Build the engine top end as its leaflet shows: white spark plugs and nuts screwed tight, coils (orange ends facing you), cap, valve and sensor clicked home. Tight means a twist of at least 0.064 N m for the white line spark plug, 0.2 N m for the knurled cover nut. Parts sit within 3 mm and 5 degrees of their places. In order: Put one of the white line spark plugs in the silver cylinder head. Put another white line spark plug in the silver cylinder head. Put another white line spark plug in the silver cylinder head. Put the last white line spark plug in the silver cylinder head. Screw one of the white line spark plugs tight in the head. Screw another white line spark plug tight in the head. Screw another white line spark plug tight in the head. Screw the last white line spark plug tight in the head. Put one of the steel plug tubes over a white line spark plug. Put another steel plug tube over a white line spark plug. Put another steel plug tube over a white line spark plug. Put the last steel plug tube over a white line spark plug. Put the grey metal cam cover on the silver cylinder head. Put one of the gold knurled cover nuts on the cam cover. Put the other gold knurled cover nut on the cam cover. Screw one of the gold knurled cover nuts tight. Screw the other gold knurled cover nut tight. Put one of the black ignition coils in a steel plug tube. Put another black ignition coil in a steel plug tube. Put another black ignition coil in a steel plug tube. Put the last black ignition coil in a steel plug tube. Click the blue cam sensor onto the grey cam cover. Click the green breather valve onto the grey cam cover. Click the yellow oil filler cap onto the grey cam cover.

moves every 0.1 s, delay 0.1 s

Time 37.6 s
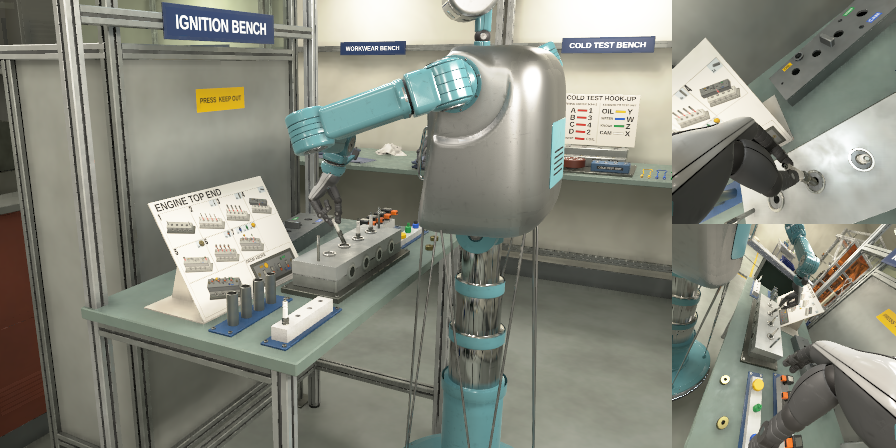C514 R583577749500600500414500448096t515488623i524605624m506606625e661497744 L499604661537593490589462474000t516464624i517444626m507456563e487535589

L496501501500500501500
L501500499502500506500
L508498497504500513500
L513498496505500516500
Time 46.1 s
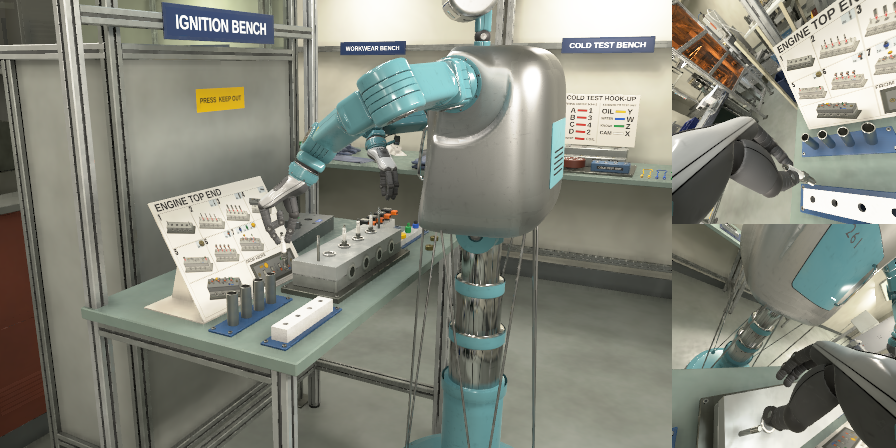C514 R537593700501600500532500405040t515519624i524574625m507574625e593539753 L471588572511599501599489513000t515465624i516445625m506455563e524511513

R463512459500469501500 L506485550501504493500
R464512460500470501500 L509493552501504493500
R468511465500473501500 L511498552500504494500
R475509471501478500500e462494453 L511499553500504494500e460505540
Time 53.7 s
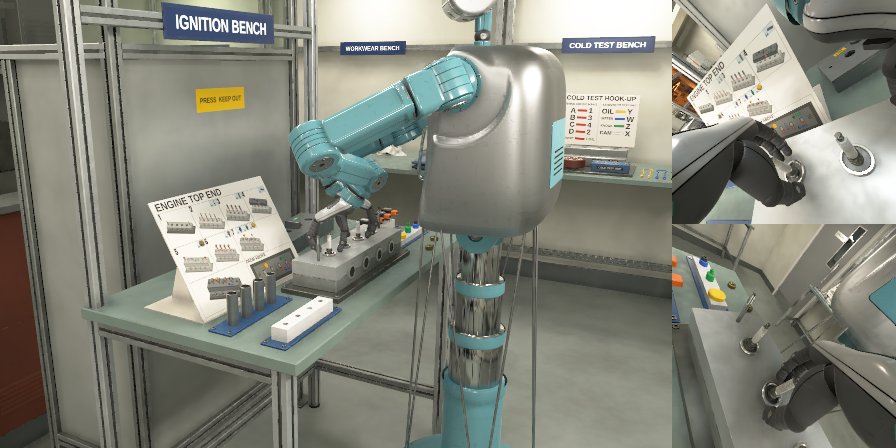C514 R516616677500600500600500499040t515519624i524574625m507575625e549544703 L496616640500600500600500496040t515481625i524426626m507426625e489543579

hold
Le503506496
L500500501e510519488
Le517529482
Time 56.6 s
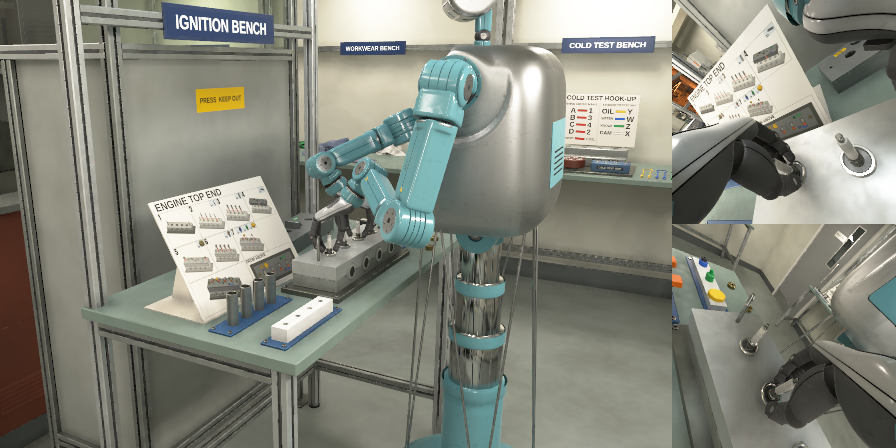C514 R516616677500600500600500499024t515526624i524566625m507564625e549544703 L496616641500600500600500496018t515470625i524438626m506436625e539583569

Rt500504500i500496500m500495500 Lt500495500i500506500m500505500
Rt500504500i500496500m500495500 Lt500500499i500506500m500505500
Rt500504500i500496500m500495500 Li500506499m500505499
Rt500504500i500498500m500494500 Lt500495499i499503499m500501499
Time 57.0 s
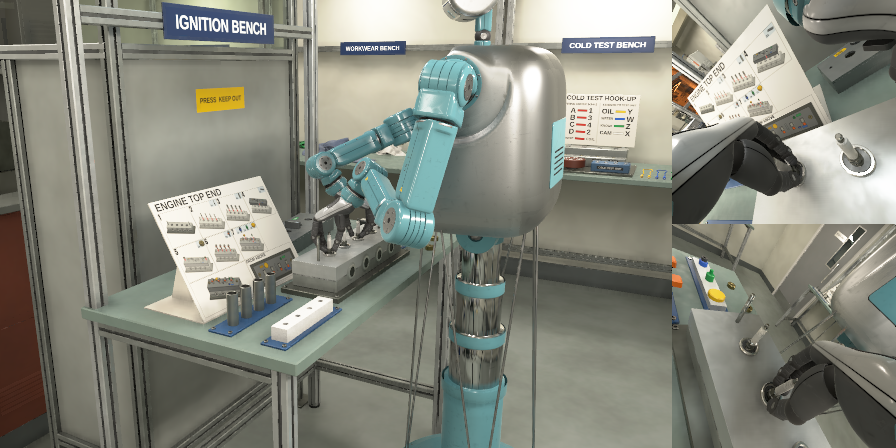C514 R516616677500600500600500499014t515531624i524561625m507558626e549544703 L496616641500600500600500496009t515467625i524445626m507442626e539583569

Rt500504500i500501500m500494500 Lt500490498i499503499m500501499
Rt500504500m500499499 Lt501486496i498504498m500503498
Rt500504500m500500499 Lt501486496i498506498m499505498
R499500500500512500500t500503499i499497499m500497498 L500500500500512500500
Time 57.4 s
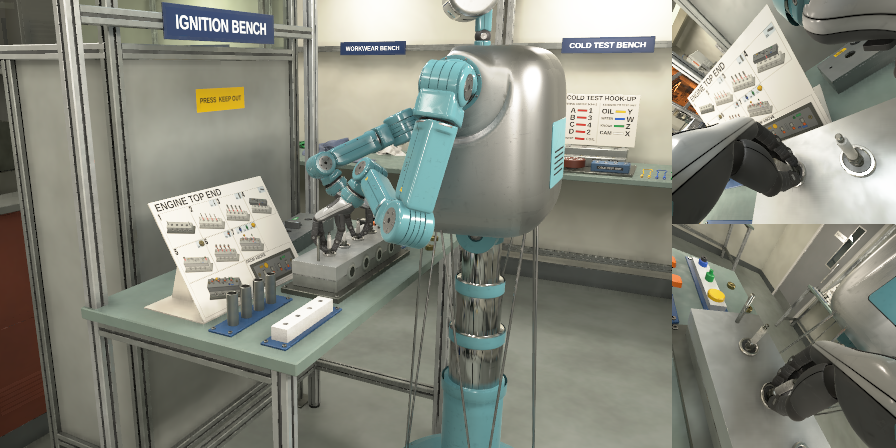C514 R516616677500600500600500499008t515534624i524561625m507553626e549544703 L496616641500600500600500496007t515466625i524446626m507442625e539583570

R499501500501533500500t500506498i499495499m499494498e506503517 L500500499500534500500
R499501500500549500500t501507497i499494498m499493497 L500500499500550500500m500505498
R499500501500555500500t501508497 L500500499500555500500
R500500502500556500500t502508497m500496499 L500500499500556500500
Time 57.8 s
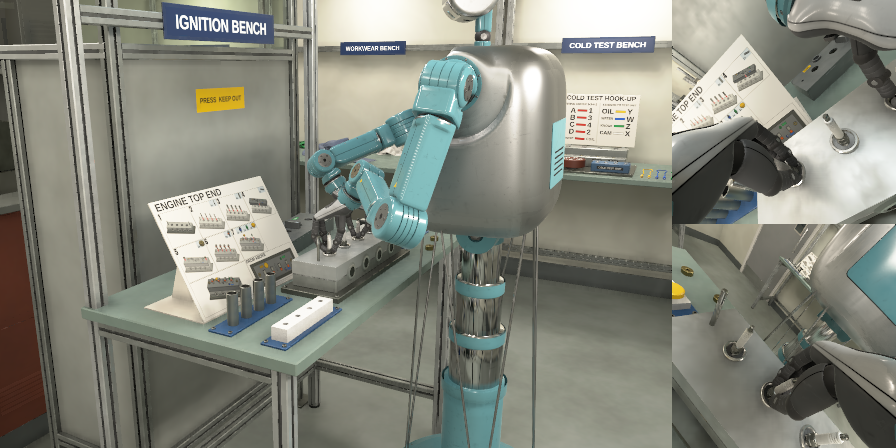C514 R516616677499600501591501459004t515536624i524559625m506551625e552546709 L497616641500600500589500455006t515465624i524445626m506443625e531578558

R500500501499555500500i499495499m500499501e534512544 L500501498500556500500
R500500501499555500500 L500501498500555499500
R501500501499554500500t503508498 L500501498500554499500e456459496
R501500501499553500500 L500500498501552499500e456458508
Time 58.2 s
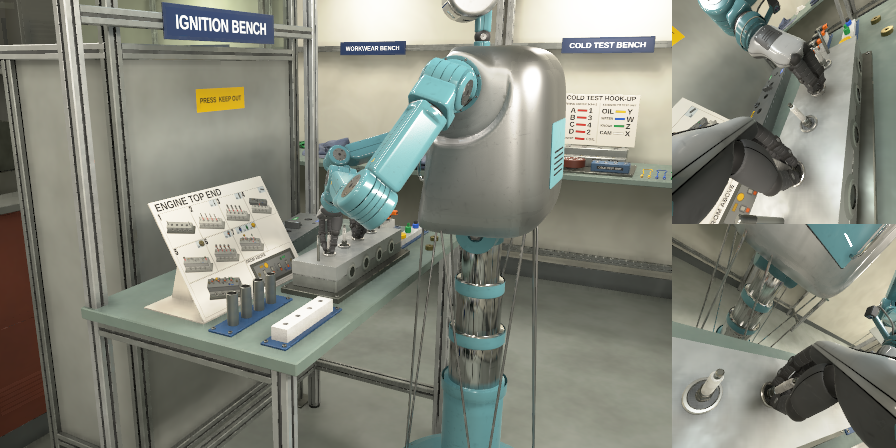C514 R515616677500600501532501405002t514537623i524559625m506548624e566551727 L497616640499600499528499404006t515465624i524446626m506443625e514562546

R501500500499551501500 L498500497500550499500
R502500499499549501500t503509497i499494498e538513516 L498501498500549499500
R502500498499549501500e542528501 L498501499500550499500
R502501498500552500500 L498500499500552499500
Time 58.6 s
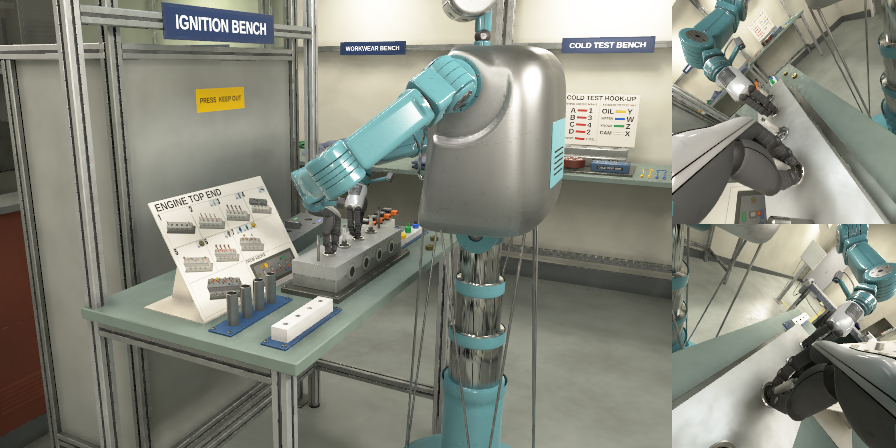C514 R516616678500600501459501409002t514537624i524559625m506548625e582555738 L497616640499600499456499410006t515464624i524445626m506442625e500550553

R502501498500554500500e535534481 L498500499500554500500t500490497i499507497
R501500498500555501500 L498501499500555500500
R501500497500556501500 L498500499500556500500e489494552
R501500497500556501500 L498500499499556500500
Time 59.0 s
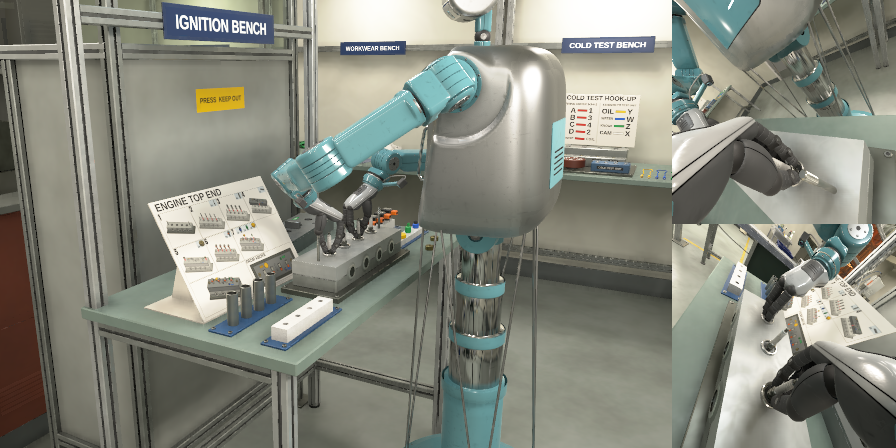C514 R516616678501600500407501464001t513537623i524558625m506548625e597569730 L496616640500600500406500467005t515464624i524446626m506442625e494550571

R501500497501556501500t505510498 L498500500499556501500
R500500497501556501500e493521444 L498500500499555501500
R500500497501556501500 L499500500499555500500
R499500496501552501500e481507446 L499500501499551500500e500488530
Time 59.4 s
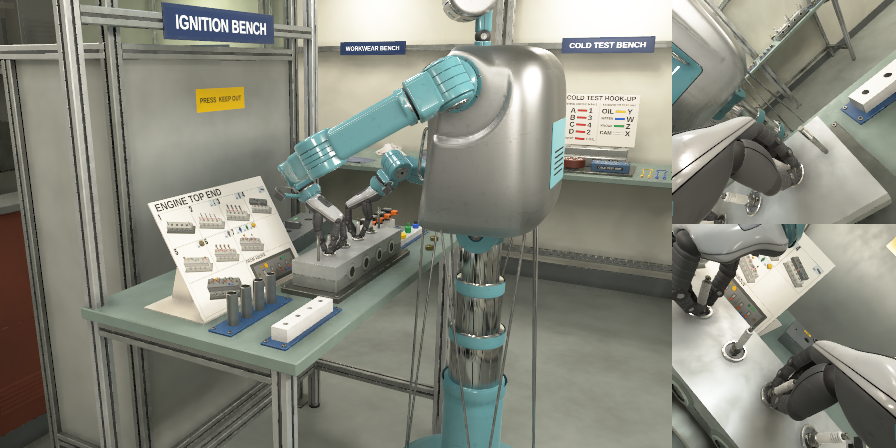C514 R517616678501600500410501544001t513537624i524558625m506548625e599581709 L496616640500600501412499547005t515465624i524447625m506442625e492547590

R499500497501533500500t506510497 L499500500500532500500
R499500497501512500500 L499500500500512500500t502489497i498504499m500506497
hold
R498500498
